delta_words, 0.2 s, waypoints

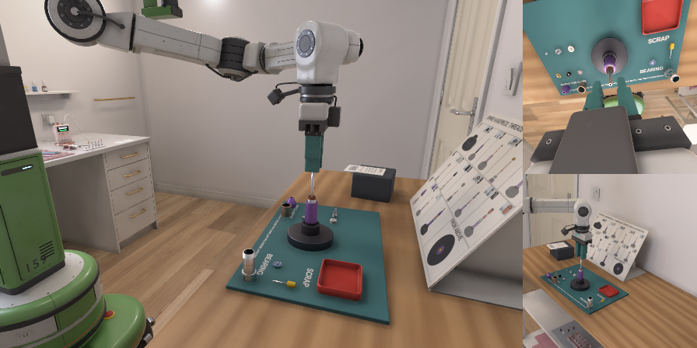R 105 161 589, 0 100 0, -31 0 -95, 24. Base. Camera 340, 0 29 96, 100 0 0

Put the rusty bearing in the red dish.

R left 1 down 33 near 1 tipaway 0 B500500500
